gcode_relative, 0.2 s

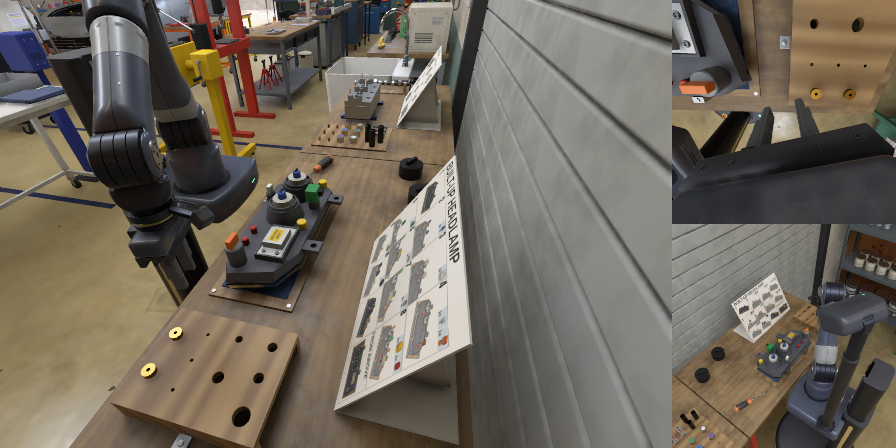R 287 -395 1010, 0 1 -100, 28 -96 -1, 33. Base. Camera 649 -701 1417, -20 76 -63, 97 23 -3

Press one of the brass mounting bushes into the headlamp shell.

G91 G1 X-5.5 Y-40.3 Z-13.2 A0.1 B-0.1 C-11.3 S35.9
